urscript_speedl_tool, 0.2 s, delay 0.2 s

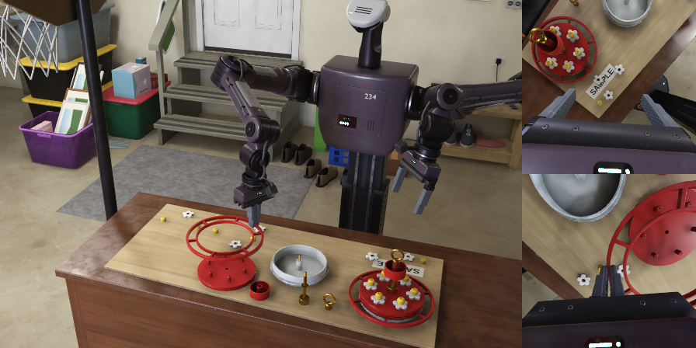R -12 852 1335, 0 100 0, -78 0 -62, 4. L 401 734 1274, -25 97 -7, -28 0 96, 110. Base. Camera 954, 0 46 89, 100 -1 0

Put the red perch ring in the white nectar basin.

speedl(in_tool([0.160, -0.138, 0.016, 0.00, -0.02, -0.70]), a=5) # right
rq_move(255) # right
speedl(in_tool([0.000, 0.000, 0.000, 0.00, 0.00, 0.00]), a=5) # left
rq_move(0) # left
set_base([0.000, 0.000, 0.00])
